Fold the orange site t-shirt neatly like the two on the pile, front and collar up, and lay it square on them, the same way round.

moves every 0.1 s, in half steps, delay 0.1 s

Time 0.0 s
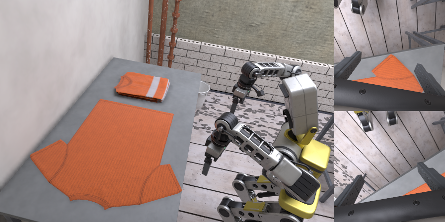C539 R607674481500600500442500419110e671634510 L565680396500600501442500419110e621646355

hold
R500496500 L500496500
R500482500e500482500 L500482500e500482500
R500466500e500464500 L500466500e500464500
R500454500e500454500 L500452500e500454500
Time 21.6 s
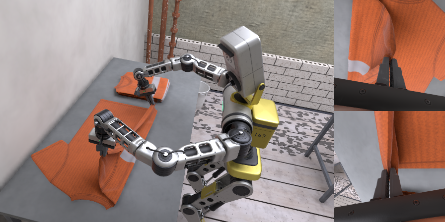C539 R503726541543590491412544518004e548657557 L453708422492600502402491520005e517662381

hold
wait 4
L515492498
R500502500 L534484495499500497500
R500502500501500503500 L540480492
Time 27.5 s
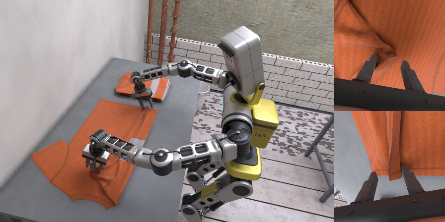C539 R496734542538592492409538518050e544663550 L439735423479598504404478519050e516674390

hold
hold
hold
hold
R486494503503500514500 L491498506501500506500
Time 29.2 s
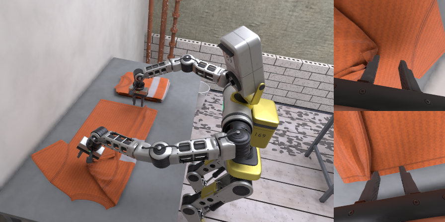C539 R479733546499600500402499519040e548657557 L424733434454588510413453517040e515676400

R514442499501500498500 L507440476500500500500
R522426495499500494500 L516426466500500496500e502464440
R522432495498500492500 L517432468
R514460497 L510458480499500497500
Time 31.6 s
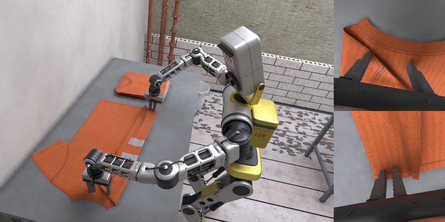C539 R502738541497600500402497519013e562652572 L453738395503600500402503520075e520674376

L499510502
hold
hold
hold
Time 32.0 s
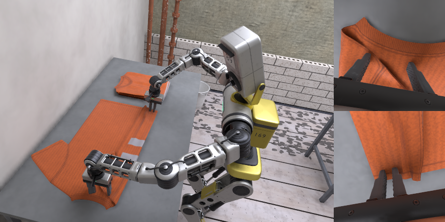C539 R502740541496600500402496519013e562653572 L453740395502600500402502520075e520675377

R494504501501500498512 L503502499500500500504
R487504502501500498524 L504502500500500500509
R486502501 L506504499
R486502503500500500513 L506504499500500500505
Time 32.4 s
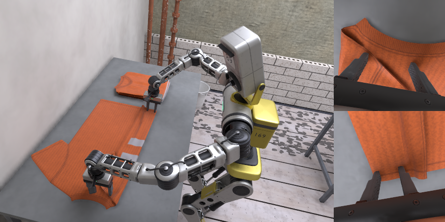C539 R501740542497600500402497519037e561653571 L453740395502600500402502520084e521675376

R486502503 L506502499
R485502502500500500512 L506502499500500500504e500494493
R485502502 L506504499
R486500503498500499512 L506502499500500500505
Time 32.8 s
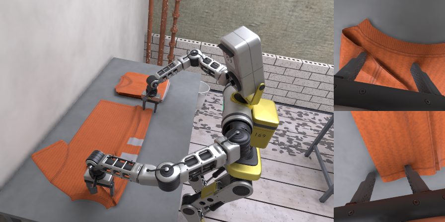C539 R498740542497600500402497519061e559654570 L454740395502600500402502520092e521675374

R486500503 L506502499
R486502503500500500513 L506504499501500498505
R485502502 L504502498
R485500502500500500512 L505502496498500499505
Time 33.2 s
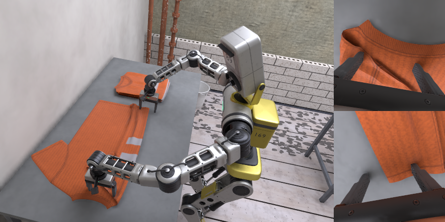C539 R495740543497600500402497519086e557655568 L455740395502600500402502520101e522674373

R486500503 L507504497
R486500503500502500512 L506504499500500500504
R486500503 L506504499
R487502502501500498500 L506504499
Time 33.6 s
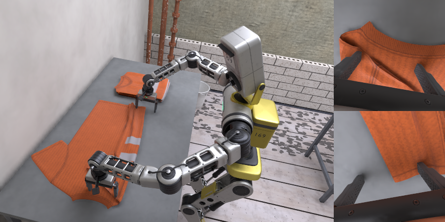C539 R492739543497600500402497520110e556656567 L456740394502600500402502520110e523674372

R492504502500500496500
R497504501498500492500
R500504500498500492500
hold
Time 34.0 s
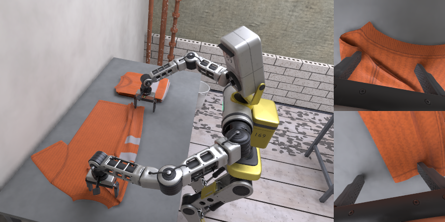C539 R490739544500600499402500520109e554657564 L457740394502600500402502520110e523674371

R500506500
hold
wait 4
R515500498498500492500
R531496496498500487500
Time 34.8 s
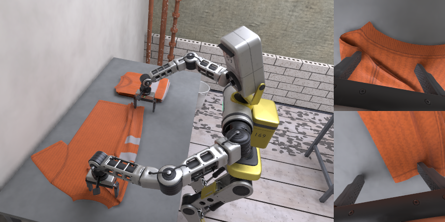C539 R490739544500600499402501520109e553657564 L457740394502600500402502520110e523675371

R545498492497500489500 L501502498
R550500491
R553502490500500496500e522480521
R553502490500500496500e522484521
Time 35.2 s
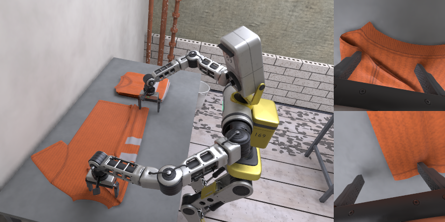C539 R499738542506600498402506520110e557655567 L457740394502600500402502520110e523674371

R553500490e524490522
R553502490498500496500 L503504499
R553502490 L521504496
R553502490 L540504492
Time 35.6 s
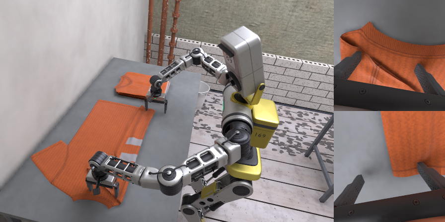C539 R509738540507600498402507519110e562652572 L457740394502600500402502520110e523675371

R553502490500500496500 L552502487
R553502490 L554502489
R553502490 L553504490
R553502490 L553502490
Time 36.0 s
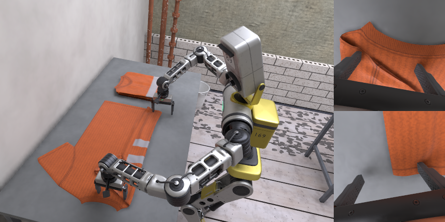C539 R519738538508600498402508519110e568651576 L466740392502600500402502520110e530674361

R553502490 L553502490
R553502490498500496500e531510519 L553502490
R553502490e528514515 L553502490
R550502491500500496500e525510513 L550504491e529486471
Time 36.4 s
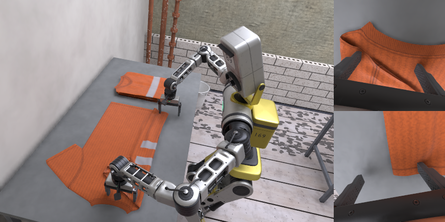C539 R531738535508600497402509519110e574652580 L478740390502600500402502520110e537673353

R532502494e515506509 L532502494
Re502502501
R503504499
R503502499
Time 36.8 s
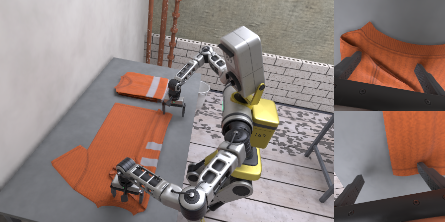C539 R537738534509600498402509519110e578653582 L484740389502600500402502520110e541671348

hold
R506502499 L504502500
R523502497 L519502495
R542502493499500494500 L537502492
R553500490 L546502491
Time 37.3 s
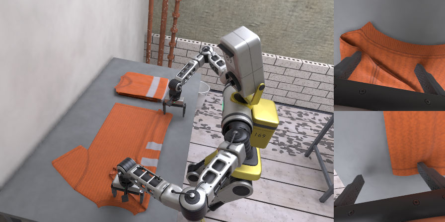C539 R538738534509600498402509519110e579653582 L485740388502600500402502520110e542671348

R553500490500500493500 L546502491
R553500490498500492500e529518513 L546502491
R553500490e530518512 L547502492
R555502491499500494500e529510511 L547502492
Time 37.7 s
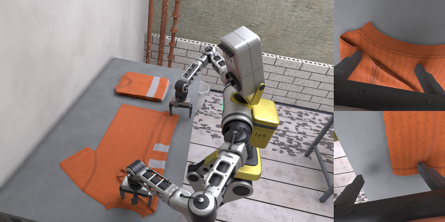C539 R547738532512599498403512519110e584655585 L493740387502600500402502520110e549669343

R553502490500500493500e523504509 L547502492
R553500490500500493500e520506505 L547502492
R556500490500500493500e522504506 L547502492
R556502490499500494500 L548502490
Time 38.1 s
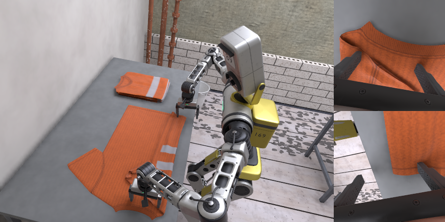C539 R558737530514599497403515519110e590656587 L503740385502600500402502520110e556666339

R550502491497500493500 L544502489
R532502494499500494500 L529502494
hold
hold
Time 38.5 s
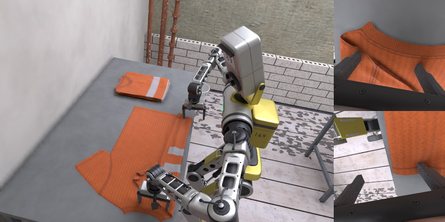C539 R568737528517599496403517519110e595657588 L512740383502600500402502520110e562663336

hold
R499486502 L499488502
R493470503 L498474503
R489460503 L496464507
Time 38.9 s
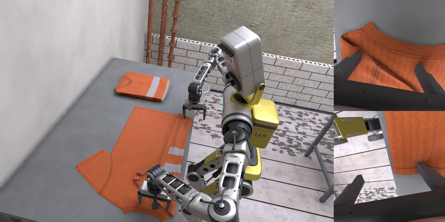C539 R569736528517598496403518519110e595657588 L513739383502600500402502520110e562663336

R485460502501500498494 L497466512500502500481
R465474507500500500500 L497476528504512505500
R446488511501500503494 L496488549505526510478
R438494513501500506500 L494494560506532513500
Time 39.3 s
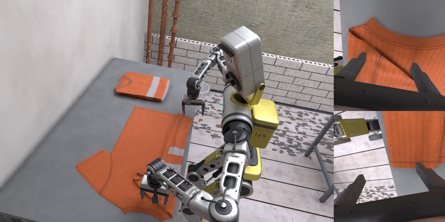C539 R565728529518598496404518519104e595655588 L512732386501600501403501523091e562663336

R436496512501500506494 L496496561508532514481
R437496511501500506500 L496496561508532514500
R437496511501500506494 L496494561508534514481
R436496512501500506500 L495494562508534514500
